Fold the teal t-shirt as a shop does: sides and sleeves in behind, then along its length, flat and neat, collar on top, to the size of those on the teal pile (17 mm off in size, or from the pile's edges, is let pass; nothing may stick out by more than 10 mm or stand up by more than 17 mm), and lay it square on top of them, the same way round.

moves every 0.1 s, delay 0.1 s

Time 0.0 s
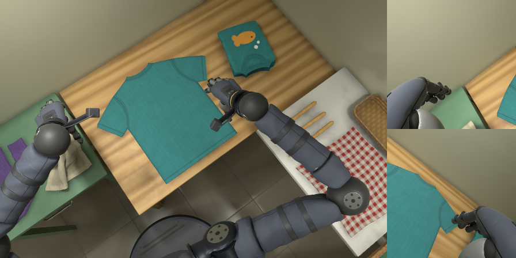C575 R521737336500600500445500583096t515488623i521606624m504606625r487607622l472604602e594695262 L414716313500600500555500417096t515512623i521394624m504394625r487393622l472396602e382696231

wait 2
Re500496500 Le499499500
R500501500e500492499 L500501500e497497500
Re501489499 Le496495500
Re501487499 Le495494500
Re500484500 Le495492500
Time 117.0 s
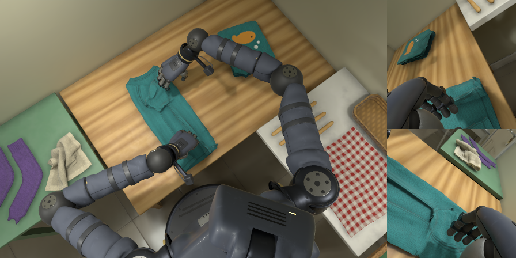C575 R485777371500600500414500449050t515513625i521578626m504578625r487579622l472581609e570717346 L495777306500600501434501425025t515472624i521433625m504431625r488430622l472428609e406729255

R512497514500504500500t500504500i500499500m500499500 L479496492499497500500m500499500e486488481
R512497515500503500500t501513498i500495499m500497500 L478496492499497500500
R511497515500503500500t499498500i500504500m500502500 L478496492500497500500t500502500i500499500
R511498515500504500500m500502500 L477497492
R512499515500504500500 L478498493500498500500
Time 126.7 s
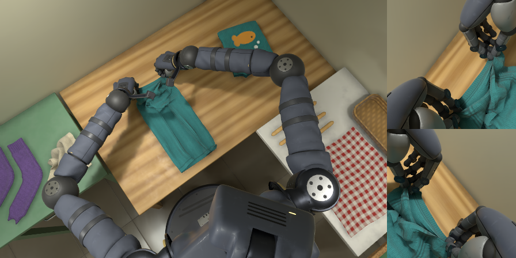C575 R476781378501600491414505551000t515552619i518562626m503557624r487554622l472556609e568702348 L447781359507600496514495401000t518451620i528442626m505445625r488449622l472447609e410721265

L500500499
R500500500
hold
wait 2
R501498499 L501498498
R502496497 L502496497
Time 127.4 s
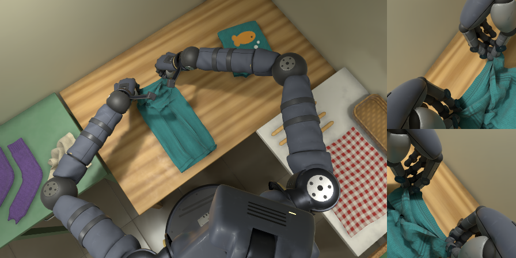C575 R476781378501600491414506551000t515552619i518562626m503557624r487554622l472556609e568702348 L447781358507600496514495401000t518451620i528442626m505445625r488449622l472447609e410721264

R504492495 L503492495
R506489492 L505488492
R508485488e511484500 L507484488
R510482486 L509481485
R512479482 L512479482
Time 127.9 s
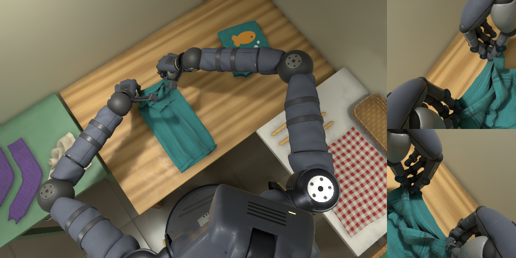C575 R479776374501600491414505551000t515552619i518562626m503557624r487554622l472556609e572698348 L449776355507600496514495401000t518451620i528442626m505445625r488449622l472447609e408720263

R515477479 L514478479
R516477477 L516478477
R517478476 L516478476e493488493
R517479475 L517478475e494488494
R518480474 L517480473e495489495
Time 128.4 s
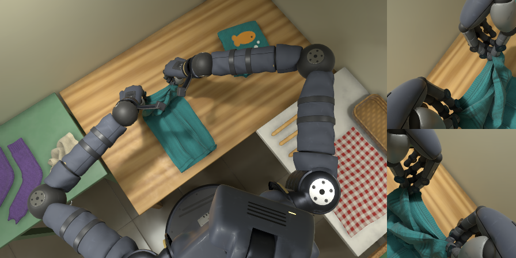C575 R486765363501600491414505551000t515552619i518562626m503557624r487554622l472556609e582689347 L457765344507600496514496401000t518451620i528442626m505445625r488449622l472447609e404715259

R518485473 L518484472
R519490472 L519489472
R520496471e518494495 L519496472
R520501470 L520502471
R520506470 L520506469
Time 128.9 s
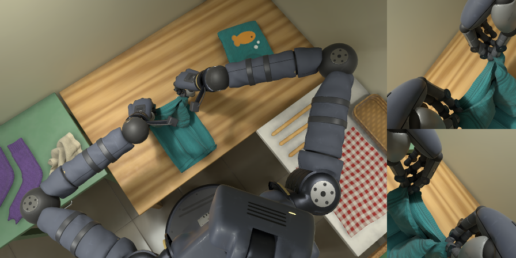C575 R497758347501600491414505551000t515552619i518562626m503557624r487554622l472556609e595683344 L468758327507600496514495401000t518451620i528442626m505445625r488449622l472447609e402713256

R520509471 L520509470
R519511472 L519512472
R518513474 L518514474
R516518476e508510499 L516517476e504511502
R515521478 L514521478e504513501
